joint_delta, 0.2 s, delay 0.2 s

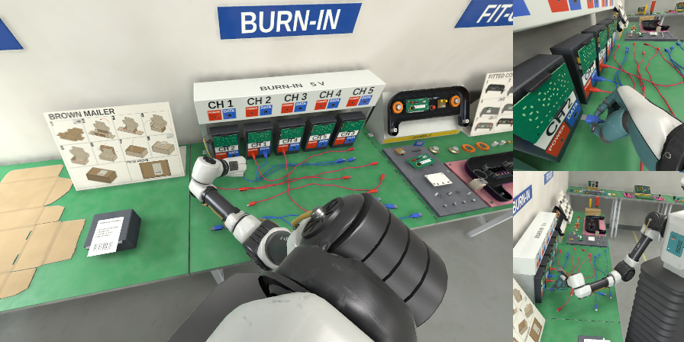R joints 20 8 69 -45 -84 143, 499 -451 48, 51 -39 -76, -61 -79 0, 4, tips 16 32 123, 16 58 125, 7 45 63, -10 43 56, -22 42 51. Torso joints 370. Base. Head -49 49. Camera 54 -63 688, 42 -50 -76, -75 -66 2

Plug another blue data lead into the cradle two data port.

R521497466492489519496t501506498i501493498m500500499r500500500l501499501 B500500500
